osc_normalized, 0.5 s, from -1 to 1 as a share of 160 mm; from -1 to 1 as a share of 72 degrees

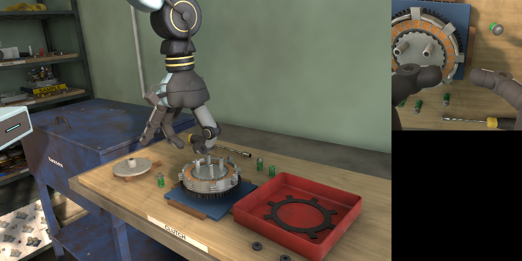R 655 35 115, 2 0 -100, -79 61 -1, 32, tips 0 -29 158, 30 120 161, 0 26 160, -30 122 159. Camera 723 -590 371, -7 94 -32, 100 5 -7

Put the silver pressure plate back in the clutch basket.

[-0.468, 0.261, -0.027, 0.002, 0.004, -0.007, 0.61, 0.000, 0.007, -0.002, 0.000, 0.010, -0.004, 0.000, 0.014, 0.008, 0.000, 0.013, -0.006]
